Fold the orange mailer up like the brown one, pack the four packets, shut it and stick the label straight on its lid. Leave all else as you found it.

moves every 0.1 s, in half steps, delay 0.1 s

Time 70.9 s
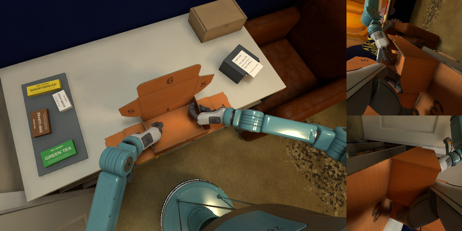C571 R534668318465557574409500458000t514541623i521552625m502552624e639625273 L487666292480587546409502458049t515485624i521421625m504421625e461634193

L503438477494496489500
L493440473493494482500
L476450465492492475500
L452472449489488463500
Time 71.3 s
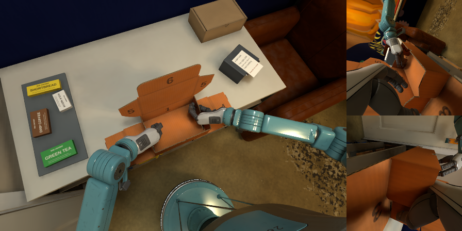C571 R534668318465557574409499458000t514541623i521552625m502552624e639625273 L487653286489591541412510454049t515485624i521421625m504421625e457631192

L425492433486484449500e475490424
L410510424487482442500e486492409
Rm503487492 L410520421493482445500e499496408
L415532418506480449500e520504410
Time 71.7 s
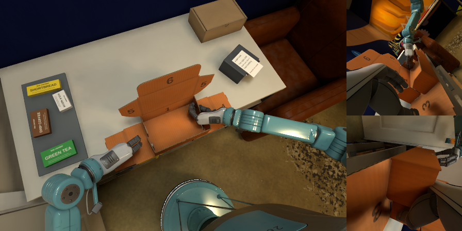C571 R534668318465557574409500458000t514541623i521552625m502552624e639625273 L472652271518592534426536443049t515485624i521421625m504421625e453629177

L421546418518476453500e545518415
L425560416527472459500e567528431
L431570416534470463500e575532456
L451556436530476473500e555524479
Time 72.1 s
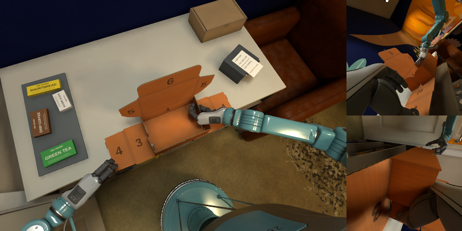C571 R534668318465556575409499458000t515541623i521552625m506552624e639625273 L456661253539576552454565440049t515485624i521421625m504421625e461632160

L480528472514488489500
L499510496
hold
L501502501500500500500
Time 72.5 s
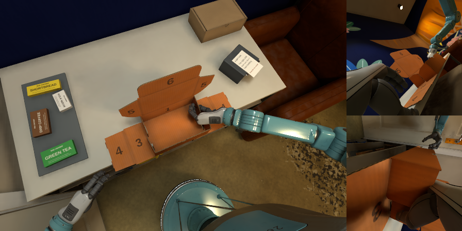C571 R534668318465556575409499458000t515541623i521552625m506552624e639625273 L452666247540567563464574444049t515485624i521421625m504421625e468635157

hold
L500508503
R503510503499500499500 L501538504501500499500
R503510503497500497500 L501568504506498497500
L501578504507498496500
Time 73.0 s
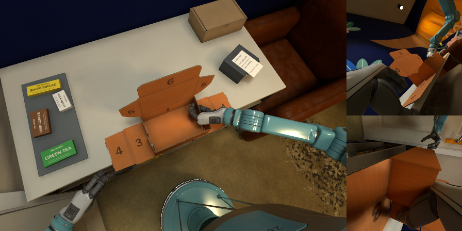C571 R534668318465557574409499458000t515541623i521552625m506552624e639624274 L452671248540565564465576445049t515485624i521421625m504421625e469637161

L506574506507498496500
Rm499486491 L520554514
L532530521
L535506524
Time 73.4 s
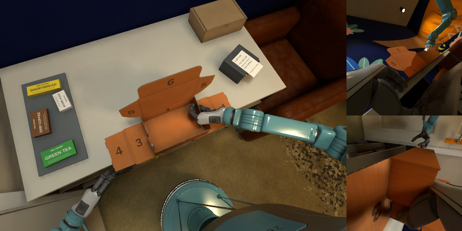C571 R534668318465558574409500458000t515541623i521552625m506552624e639624274 L454684249541561567468579448049t515485624i521421625m504421625e470639168

L532488521497500500500
Rm501487493 L524468516494502503500
L514452511492504506500m500496500
Rm501489494 L508446514489508508500m501493501
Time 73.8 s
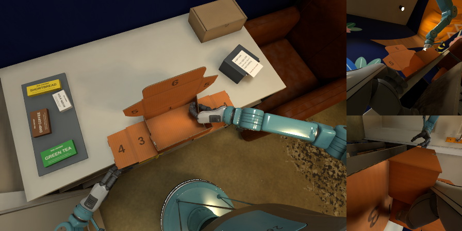C571 R535668319466558574409500458000t516540623i521552625m504550624e639624274 L459682253540563566467578446046t515485624i521421625m504426624e474640166

Rm503491495 L507446521486510508500m501492501e472484480
L507446527484512510500m501491502
Rm502490494 L510446530482514513500
L513446533483516514500m500494501
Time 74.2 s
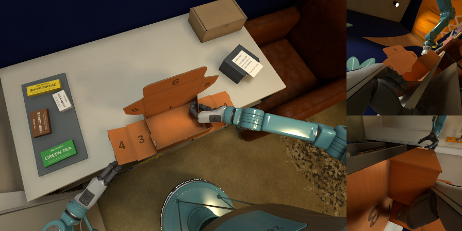C571 R535668319466558574409500458000t516540623i521553625m503550624e639624274 L460669257540572556458569441049t515485624i521421625m505421625e467636162

L513446533483518514500
Rm500488492 L518450530483518514500
L524454530483518514500m500499500
L528456531486520514500m500501500
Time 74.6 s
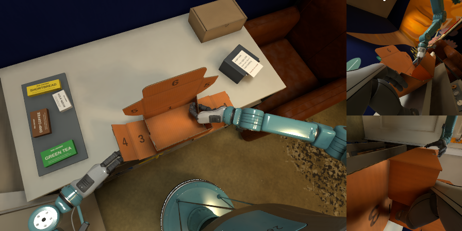C571 R535668319466558574409500458000t516540623i521552625m505551624e639624274 L463660262539582543445558439051t515485624i521421625m504418626e459633166

Rt505535480m503490494 L528460534489524514500
L528464537491524511500m500502500
L530468541494524511500
Rt504535480m500488492 L531474542499522510500
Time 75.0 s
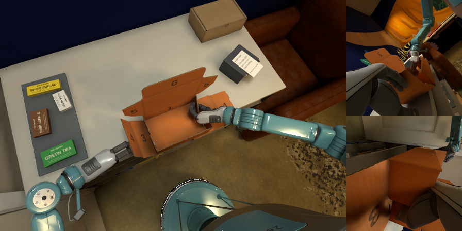C571 R534668319466558574409500458000t516541623i521552625m506551624e639624274 L470651270536589528429545446050t515485624i521421625m505420626e451628180

L532480544503520511500m499501499
L534486545507516510500
L534492545510510507500
L537498542513504504500
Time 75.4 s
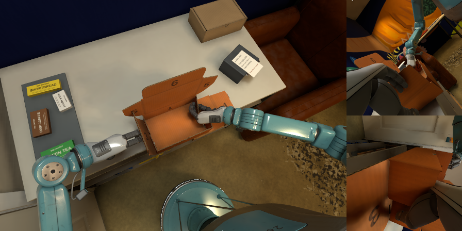C571 R535668319466558574409500458000t516541623i521552625m504551624e639624274 L476647278533591525420541456049t515485624i521421625m504422625e451627190

L540506540516498501500
L540514537517494500500
L537522534516494501500m500498501
Rm501489493 L530526530513496501500m500499500
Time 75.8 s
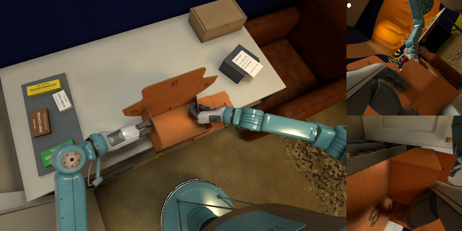C571 R535668319466558574409500458000t516541623i521552625m504551624e639624274 L484648287531588535419544461048t515485624i521423625m504422625e456630195

L524530527510496501500
L517530525507498504500i500496501
L513528521504498510500
L508526517500498520500i500497500
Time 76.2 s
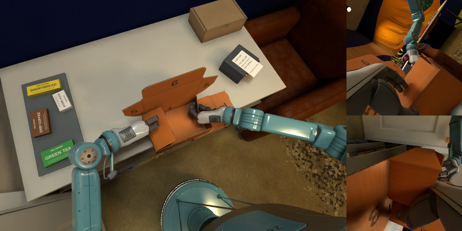C571 R535668319466558574409500458000t516541623i521552625m504551624e639624274 L489654293528586543419545463049t515485624i521421625m504421625e461633198

L507522513496498527500
L503512508496498518500
hold
Li500501500
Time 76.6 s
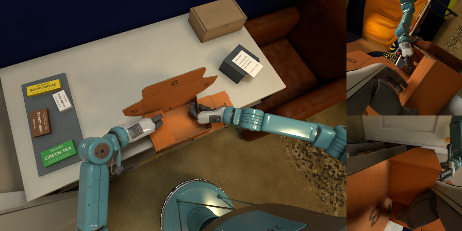C571 R535668319466558574409500458000t516541623i521552625m504551624e639624274 L490657296516590541414533461050t515485624i521419625m504421625e461632199

Li500502500
hold
R500506497499500499500 Li500503500
R500504497496500499500
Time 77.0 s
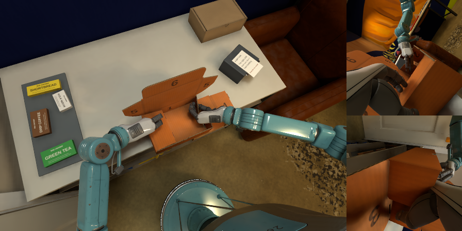C571 R535668319466558574409500458000t516541623i521552625m504551624e639624274 L490657295516590541414533461050t515485624i521419625m504421625e461632199

Li500503500
Li500503500
Rt503534481i498473484
hold
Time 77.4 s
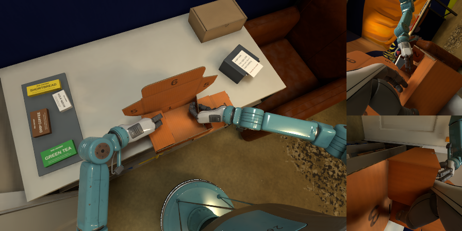C571 R535668319466559573409500458000t515541623i521552625m504551624e639624275 L490657295516590541414533461049t515485624i521421625m504421625e461632199

Li499503500
L501504504499500504500t500497500i500501500m500503500
L504516516496498518500t500495500i500499500m500504500
L510528524493498533500i500499500m500504500
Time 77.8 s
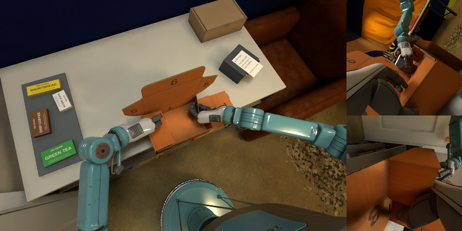C571 R535668319466559573409500458000t515540623i521552625m504551624e639624275 L490658296513590540413530460047t515484624i521422625m504422625e461632201

L510538518489500542500t500496500m500504500
L506542508486500545500t500501500m500504500
R499506496 L501536501489500540500t501491499i500506500m501502500
L499526499493500530500t502479496i500513498m501505499
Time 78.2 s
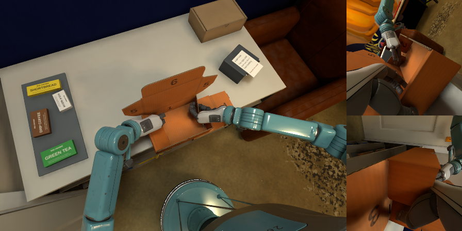C571 R535668319466559573409500458000t515540623i521552625m504551624e639624275 L490665299489593534409504459044t515482624i521421625m504426625e462630206

L496516496497500517500t501485498i500509499m501503500
L497510497501500507500t501485497i500510498m500505499
L497506497506502500500t502486497i500509499m500505499
L497502497507502496500t502486496i500509498m500505499
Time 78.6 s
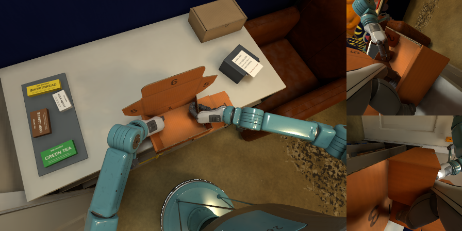C571 R534668319466559573409500458000t515540623i521552625m504551624e639624275 L489668298475592531410489459029t515474623i521429624m505430624e463630208

L496500496507500493500t502485496i500508498m500505499
L496498496508500492500t502485496i500509498
L494498497510500490500t502485496i499510498m500504499
L493498499511500486500t502484496i499512498m500505499
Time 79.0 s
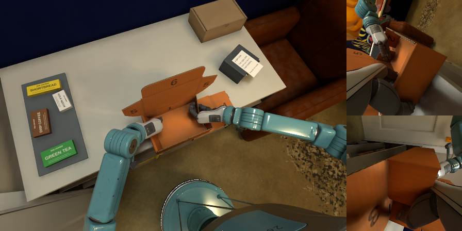C571 R534668319466559573409500458000t515541623i521552625m504551624e639624275 L488668297479590537409495459022t515469623i521432624m504434624e461631203

L492496497513500482500t502483495i499513497m500507499
L492494497514500480500t503482494i500514496m500508498
L494494497514500480500t503480493i500516495m500510497
L496494499514500480500t503480493m500510496
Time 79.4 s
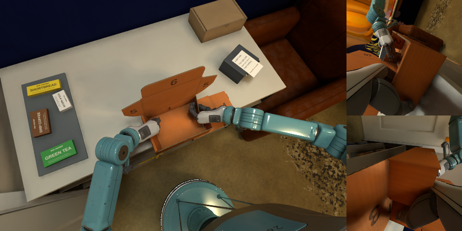C571 R534668319466559573409500458000t515541623i521552625m504551624e639624275 L487667297489589544409509459019t515468623i521433625m504434625e460632199

L499492499511500480500t503479493i499515495m500510496
L500490500509500483500t503478492i499514495m500510496
L500492500507500484500t504478492m500510497
L503494500506500486500t504478491i499511496m501510496
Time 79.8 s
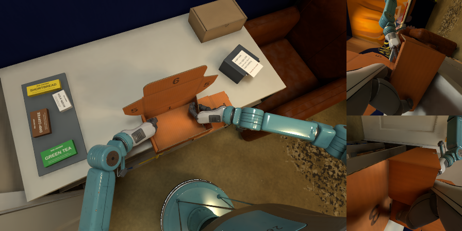C571 R534668319466559573409500458000t515540623i521552625m504551624e639624275 L486665297501585552412525460006t515462622i521443623m504440623e460633194

L504496501t504478491m501510496
L504496501501500496500t504477490i499511496m501511495
Lt505476489
Lt505475488i500512495m500512494
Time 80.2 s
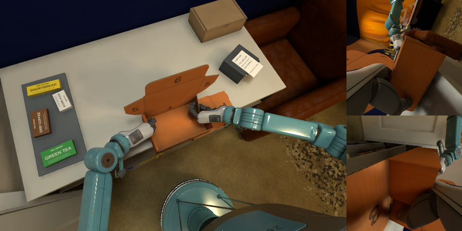C571 R535668319466559573409499458000t515540623i521552625m504550624e639624275 L486665297505584554413531460005t515461622i520443623m505440624e460633193

L506500503503500503500t505474488i500513495
L507504501508498517500t505475488i499512495
L510510501516496533500t504478490i499510496
Rt503534481i498472483m501490494 L510512501518496538500t504480492i499508497m500510495
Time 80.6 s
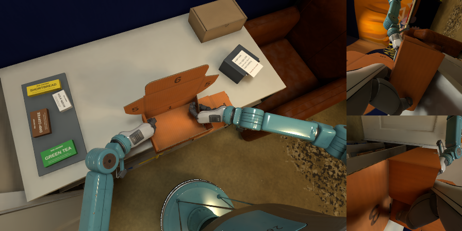C571 R535668319466559573409499458000t515540623i521552625m504551624e639624275 L486665297500583556412527460004t515461622i521443623m505441624e461634192

L510510501518496538500t504481492i500507497
L508510503517496537500t503482493i500506498
L508512503516496533500m500508496
R499506496499498499500 L508512503511498520500t501482493i500505498m500507496
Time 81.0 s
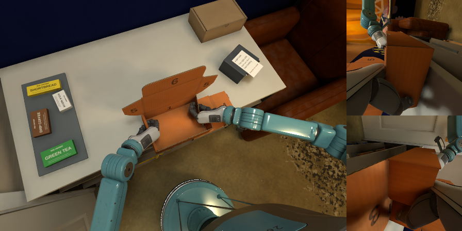C571 R535668319466559573409500458000t515540623i521552625m504551624e639624275 L486667297476572565409507459004t517462623i521444623m505442623e464636188

L506516503t501482493m500506497
L504522501t501482493i499504499
L504528501500500503500
L504532501i499506498m500503499
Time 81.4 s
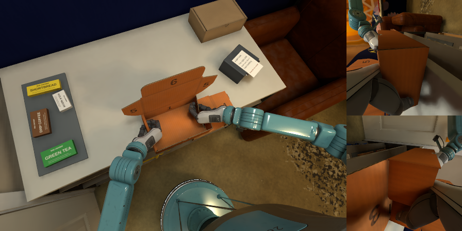C571 R535668319466559573409500458000t515540623i521552625m503551624e639623275 L486668297470568567409501458005t516463623i521444623m505443623e466637188

L503536500
L503536500
L503530500
L501514501
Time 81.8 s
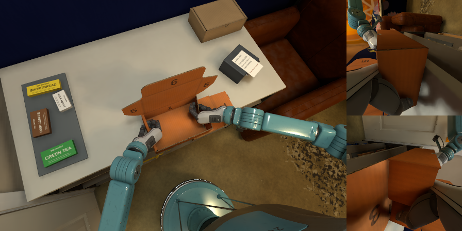C571 R535668319466559573409500458000t515540623i521552625m503551624e639624275 L486669297470568566409501458004t514463623i520444623m505443623e466637188

L503500503
L503498503
hold
hold
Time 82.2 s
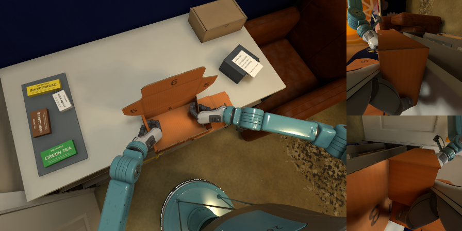C571 R535668319466559573409500458000t515540623i521552625m503551624e639624275 L486668297470569566409500458005t515463623i520444623m505443624e466637188

R507504496503506503500t501525488i499480489m501493496 L504500501t501488495i500505498m500502499
R513502496506510503500t500508498i500494498m500498499 Lt500496499i500501500m500501500
R510496496503508500500t500499500i500501500m500501500 Lt500501500i500499500m500499500
R504488496496504499500t501499500i500501500 L503496500t500502500i500499500m500499500
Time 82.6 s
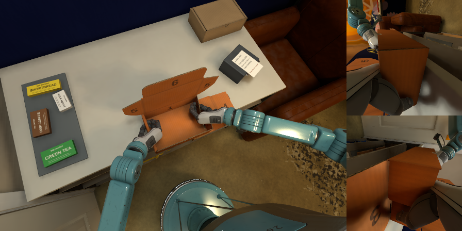C571 R536668319469557576407500462000t514539624i521553625m503552624e640627271 L486668298469568567409500459006t515463623i520443624m505442624e466637187

R504480496492500497500t500499499i500502499m500501499 L503464494t500502500i500498500m500498500e501500496
R508474492489500494500t500498499i500502499m500502499 L504430490t500502500i500498500m500497500e496496499
R516474484486500494500t500494500i500507500m500507500 L507414487499500499500t500506500i500494500m500495500e492494508
R517478480483500494500t500488501i500512501m500514501 L514418489490498496500t500507501i500493501m500494501
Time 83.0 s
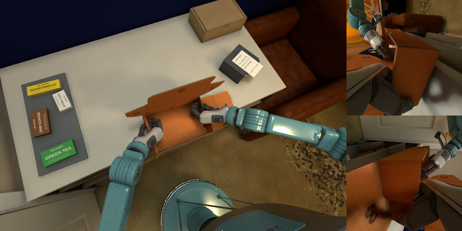C571 R537664317471562573407500463002t515537623i521555624m503554624e641624273 L487660297469567568409500459010t515466623i520441624m505440624e465637187

R520482475480500491500t500484501i500516501m500517502 L537438500467492484500
R520484469477500491500t500483500i500518500m501518501 L559460511443486474500t500504501
R518492465477500491500t500488500m501513500 L574474520428484467500i501499501m499498501
R511500463477500491500m501507500 L575486521424484466500e521444632
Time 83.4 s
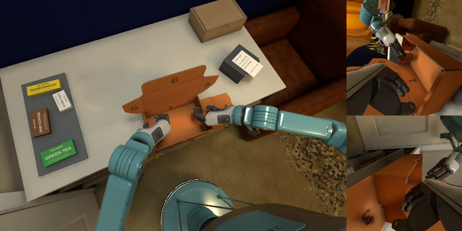C571 R542660312475573564407500463035t515522624i521571625m503571625e645619276 L495648296474583549411500454023t515472624i521434625m505434625e467635201

R492504466477498491500m500503500 L561514516438488472500e498442592
R470506470477498491500 L538544510458490483500e490460549
R462502479480500491500 L518574504479494490500i500499500e486484511
R463494486482500493500 L506590503e492504489
